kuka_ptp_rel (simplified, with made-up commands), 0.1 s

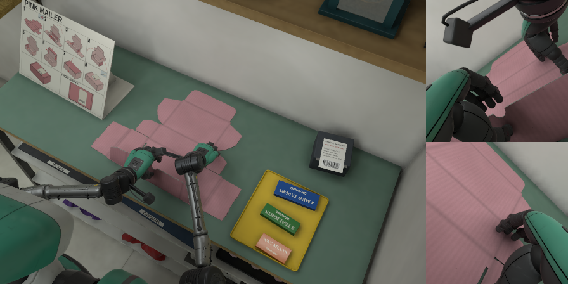R joints 42 21 -37 89 16 -73 34, 608 -124 15, 3 0 -100, 100 2 3, 96, tips 13 -12 122, 21 98 125, 5 104 124, -12 99 122, -28 99 105. L joints 43 24 -65 113 -12 -80 68, 516 -3 62, 40 -1 -92, -92 2 -40, 34, tips 16 -22 125, 21 -71 125, 4 -71 125, -12 -71 122, -28 -73 109. Torso joints 240. Base. Camera 2 -426 1208, 50 21 -84, 40 -91 1

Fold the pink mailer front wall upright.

R: PTP_REL {A1 0.07, A2 -0.06, A3 -0.02, A4 -0.18, A5 0.02, A6 0.06, A7 -0.04}
R: GRIP(67.1)
R: SET_index({index_x 0.0, index_y -2.6, index_z 0.5})
R: SET_middle({middle_x -0.2, middle_y -1.9, middle_z 0.4})
R: SET_ring({ring_x 0.0, ring_y -4.4, ring_z 0.0})
R: SET_little({little_x 0.0, little_y -3.1, little_z 1.7})
L: PTP_REL {A1 -0.66, A2 2.07, A3 0.96, A4 2.19, A5 3.72, A6 0.52, A7 -1.87}
L: GRIP(31.5)
L: SET_thumb({thumb_x 0.6, thumb_y 0.9, thumb_z -0.6})
L: SET_index({index_x 0.0, index_y 1.7, index_z 0.0})
L: SET_middle({middle_x 0.0, middle_y 1.7, middle_z 0.0})
L: SET_ring({ring_x 0.0, ring_y 2.0, ring_z 0.0})
L: SET_little({little_x 0.0, little_y 2.0, little_z 0.0})
